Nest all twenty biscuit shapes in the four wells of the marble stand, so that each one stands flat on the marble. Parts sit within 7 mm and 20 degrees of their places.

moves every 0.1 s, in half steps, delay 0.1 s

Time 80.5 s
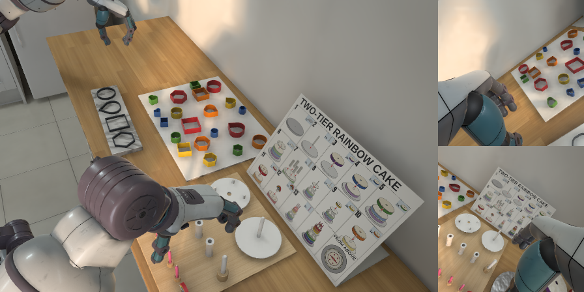C544 R497644340500600500584500554119t521486652i530630654m506630655e410650255 L421655539495600496406493466042t521473653i534411655m509411654e304654571

L583516460493532502500e576494492
L590518453493534502500e582494489
L593518447494534500500e586492484
L597520443494534500500e583488481
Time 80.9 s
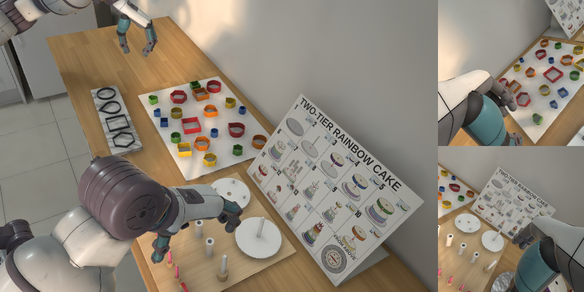C544 R496644340500600500584500554119t521486652i530630654m506630655e410651255 L439659529489599492401489491042t521473653i534411655m509411654e321653569

L598520438494536497500e588486476
L598522436494534497500e590486471
L597520434496532496500e588484467
L595522433497532494500e586482463
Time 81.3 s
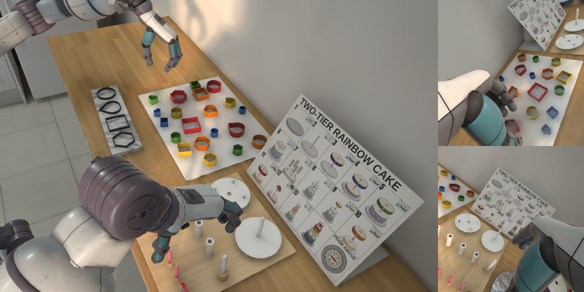C544 R497644340500600500584500554119t521486652i530630654m506630655e410651255 L461663515487599492402489517042t521473653i534411655m509411654e341649564

L592520430498532493500e581480460
L588520432498528493500e578480458
L585520435500526492500e575480455
L581520436501524490500e571480454
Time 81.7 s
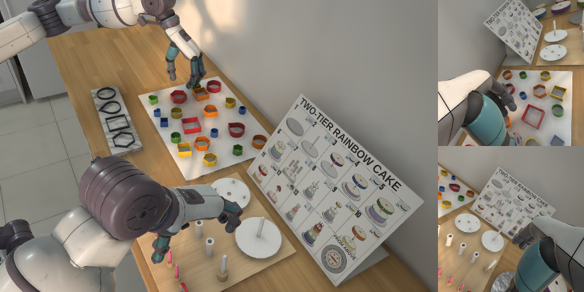C544 R497644340500600500584500554119t521486652i530630654m506630655e410650255 L481668501488599493409492540042t521473653i534411655m509411654e360645555

L574518441501522490500e565482454
L567516445503518491500e558486455
L560512450504516490500e549484459
L554514454504514490500e540486463
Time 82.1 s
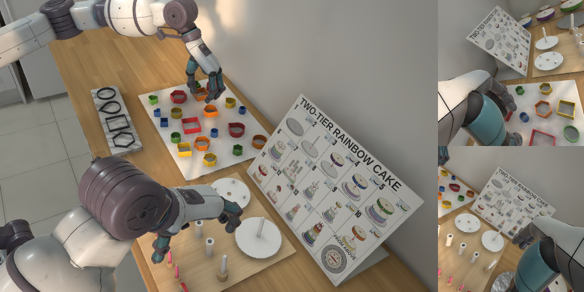C544 R497645340500600500584500554119t521486652i530630654m506630655e410651255 L497671488493600496416496554042t521473653i534411655m509411654e375641544

L547508462503512491500e536482465
L537508469503510491500e529490472
L530506476503508494500e522494477
L523508484503506494500e521494481
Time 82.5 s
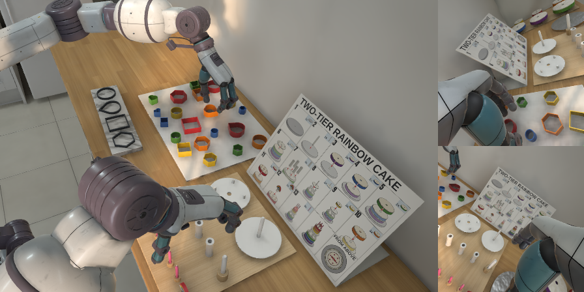C544 R497645340500600500584500554119t521486652i530630654m506630655e410650255 L506673480498600499421499561042t521473653i534411655m509411654e383637536

L515502487501504496500e511494488
L507500493e505494494
hold
hold
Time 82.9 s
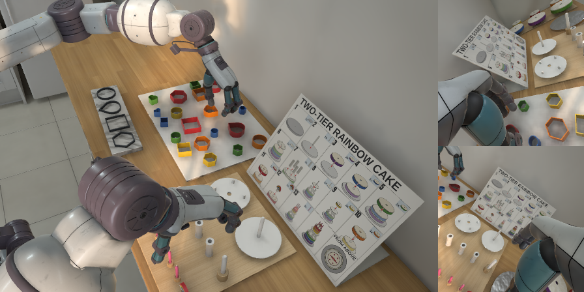C544 R497645340500600500584500554119t521486652i530630654m506630655e410651255 L510674478500600500422500563042t521473653i534411655m509411654e386636533

hold
L499530504
L497560506500502497500
L497576509497502497500
L498572511497500497500e486540517
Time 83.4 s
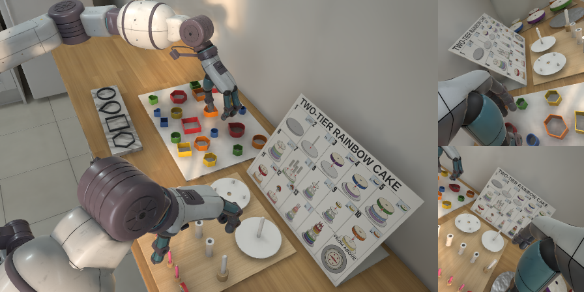C544 R496644340500600500584500554119t521486652i530630654m506630655e410651255 L509680478501600500423501564042t521473653i534411655m509411654e386640534

L496572510497500497500e488536516
L497564506498500496500e492534512
L497546503
L499516501
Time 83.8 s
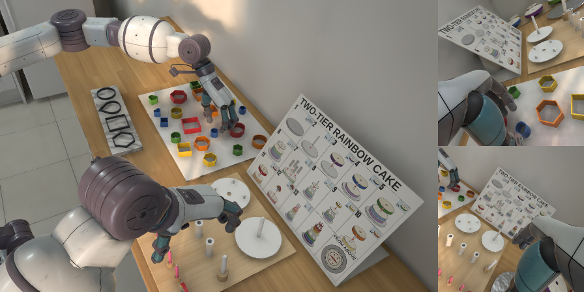C544 R497644340500600500584500554119t521486652i530630654m506630655e410651255 L509696480503600498423503564042t521473653i534411655m509411654e383649538

L500506500
hold
hold
hold
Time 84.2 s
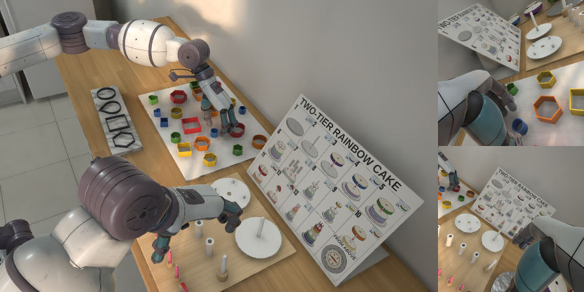C544 R497644340500600500584500554119t521486652i530630654m506630655e410650255 L509698480503600498423504564042t521473653i534411655m509411654e383650538

hold
L500502500
L500506500
L501508499
L500510500
L500512500
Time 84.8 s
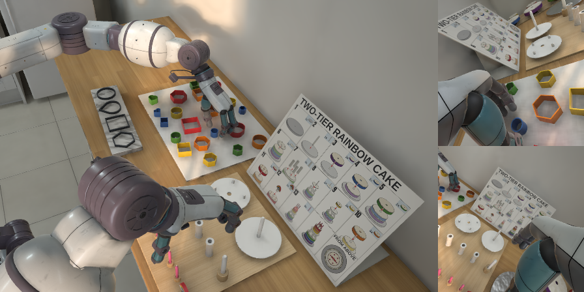C544 R497644340500600500584500554119t521486652i530630654m506630655e410650255 L509699480503600498423504563042t521473653i534411655m509411654e383651538

L500512500
L500512500
L500512500
L500512500
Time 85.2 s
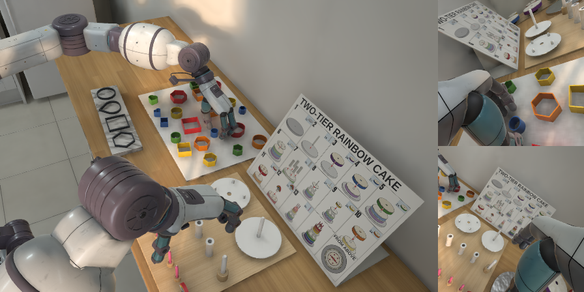C544 R497644340500600500584500554119t521486652i530630654m506630655e410650255 L509701480503600498423504563042t521473653i534411655m509411654e383652538

L500512500
L500512500
L500500500
hold
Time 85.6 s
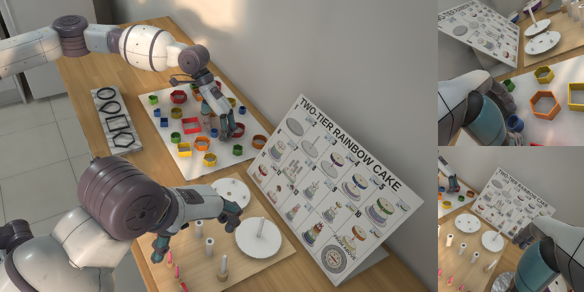C544 R496644340500600500584500554119t521486652i530630654m506630655e410650255 L509703480503600498423504563041t521473653i534411655m509411654e383653538

hold
hold
hold
hold
L500494500
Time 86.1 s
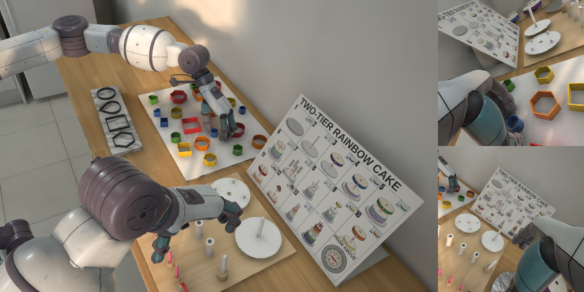C544 R497644340500600500584500554119t521486652i530630654m506630655e410650255 L509703480503600498423504564042t521473653i534411655m509411654e383653538

L500488500
L500490500
hold
hold
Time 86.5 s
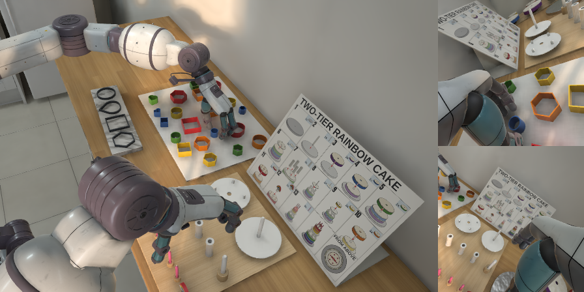C544 R497644340500600500584500554119t521486652i530630654m506630655e410650255 L509701480503600498423504564042t521473653i534411655m509411654e383653538

hold
Lt500497500i500503500m500503500
Lt500493500i500507500m500507500
Lt500490500i500510500m500510500
Lt500489500i500511500m500511500
